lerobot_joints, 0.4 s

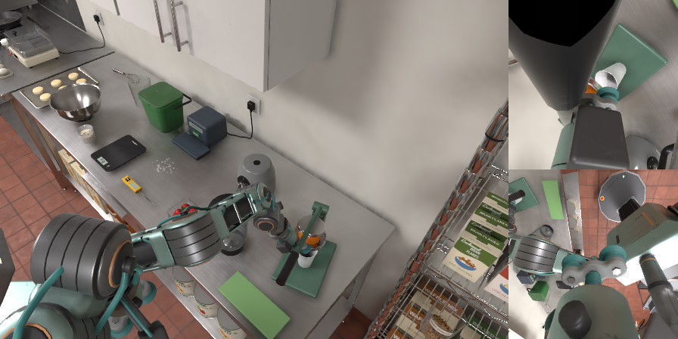R joints 168 8 57 67 -24 -108 108, 322 -4 705, -4 16 -99, -51 -85 -12, 40. L joints 126 -13 -50 100 -54 4 -101, 631 374 235, 55 -6 -84, -80 27 -54, 40. Torso joints 789. Camera 485 -212 1181, 1 70 -71, 100 -2 0
{"right_j1.pos": 167.8, "right_j2.pos": 8.0, "right_j3.pos": 57.0, "right_j4.pos": 67.3, "right_j5.pos": -24.1, "right_j6.pos": -107.7, "right_j7.pos": 108.3, "right_grip.pos": 100, "left_j1.pos": 125.5, "left_j2.pos": -12.7, "left_j3.pos": -50.4, "left_j4.pos": 99.9, "left_j5.pos": -54.3, "left_j6.pos": 4.2, "left_j7.pos": -100.9, "left_grip.pos": 100, "t1.pos": 789.4}

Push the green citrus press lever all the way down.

{"right_j1.pos": 167.8, "right_j2.pos": 8.0, "right_j3.pos": 57.0, "right_j4.pos": 67.3, "right_j5.pos": -24.1, "right_j6.pos": -107.7, "right_j7.pos": 108.3, "right_grip.pos": 100, "left_j1.pos": 123.0, "left_j2.pos": -11.0, "left_j3.pos": -51.6, "left_j4.pos": 89.2, "left_j5.pos": -58.3, "left_j6.pos": -14.8, "left_j7.pos": -100.2, "left_grip.pos": 100, "t1.pos": 789.4}
